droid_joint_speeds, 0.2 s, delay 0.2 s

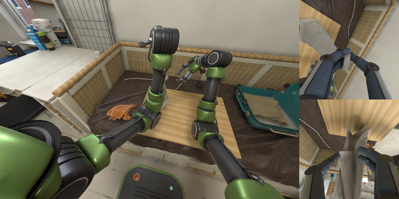R joints -5 49 100 28 -93 -158, 683 -38 339, 6 57 -82, -97 -15 -18, 44, tips 0 -31 145, 12 30 147, -12 30 147. L joints -24 55 118 -42 -93 -168, 651 111 490, 66 13 -74, 67 34 66, 0, tips 0 5 146, 12 -4 147, -12 -5 146. Torso joints 237. Base. Head 14 48. Camera 111 19 719, 65 16 -74, 24 -97 0

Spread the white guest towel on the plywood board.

[-0.09, 0.27, -0.38, 0.08, -0.01, -0.22, 0.65, 0.000, 0.000, 0.000, 0.000, 0.000, 0.000, 0.000, 0.000, 0.000, 0.00, 0.00, 0.00, 0.00, 0.00, 0.00, 1.00, 0.000, 0.000, 0.000, 0.000, 0.000, 0.000, 0.000, 0.000, 0.000, 0.000, 0.000, 0.000, 0.00, 0.00, 0.00]
